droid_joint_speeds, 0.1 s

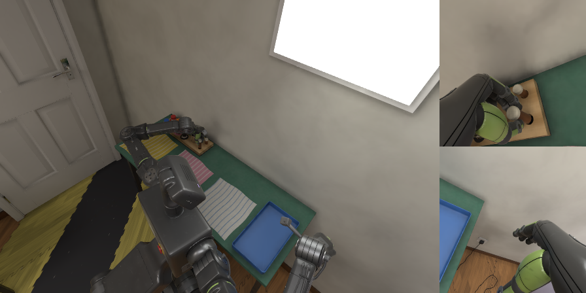R joints 30 119 3 118 114 -73 27, 337 -371 255, 0 0 -100, 100 0 0, 96, tips 15 -12 123, 21 106 124, 4 106 125, -13 107 122, -28 104 102. L joints 118 95 -102 127 -112 85 -120, 379 429 82, -1 -4 -100, -87 -49 3, 10, tips 15 -30 124, 24 -57 126, 6 -53 125, -10 -43 56, -22 -42 51. Torso joints 233. Base. Camera -120 -431 1076, 42 55 -72, 83 -56 5

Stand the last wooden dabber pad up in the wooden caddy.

[0.00, 0.00, 0.00, 0.00, 0.00, 0.00, 0.00, 0.00, 0.000, 0.000, 0.000, 0.000, 0.000, 0.000, 0.000, 0.000, 0.000, 0.000, 0.000, 0.000, 0.000, 0.000, 0.000, -0.01, -0.01, 0.00, 0.03, -0.01, 0.01, 0.04, 1.00, 0.000, 0.000, 0.000, 0.000, 0.000, 0.000, 0.000, 0.000, 0.000, 0.000, 0.000, 0.000, 0.000, 0.000, 0.000, 0.000, 0.000, 0.000, 0.00]
